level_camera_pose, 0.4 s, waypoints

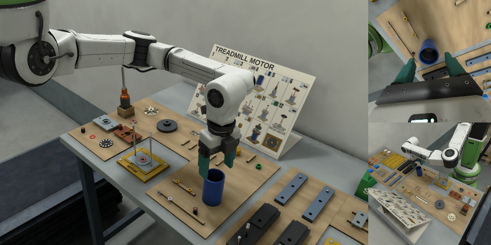R 105 564 649, 0 100 0, 85 0 53, 74. Base. Camera 686, 2 55 84, 100 -3 0
R526641412500600500585500553074 B500500500

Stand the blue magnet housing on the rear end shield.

R526652412500600500585500553074
